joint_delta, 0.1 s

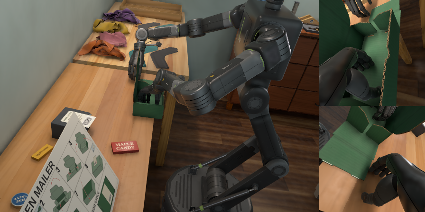R joints 53 33 -59 53 95 -73 -85, 517 -238 819, 0 -6 -100, -1 100 -6, 54, tips 15 12 124, 21 82 126, 4 82 125, -13 82 121, -27 84 109. L joints 58 35 -92 101 44 -43 26, 411 43 819, -3 3 -100, -62 79 4, 54, tips 15 -12 124, 21 -81 125, 4 -82 125, -13 -82 121, -27 -84 109. Torso joints 374. Base. Camera 359 1249 1580, 1 -85 -53, -99 -9 13

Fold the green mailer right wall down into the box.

R500508518507518497508501t500500501i500500500m500500500 L499499490489510516476501t500500500i500500500m500500500l500500500 B500500500
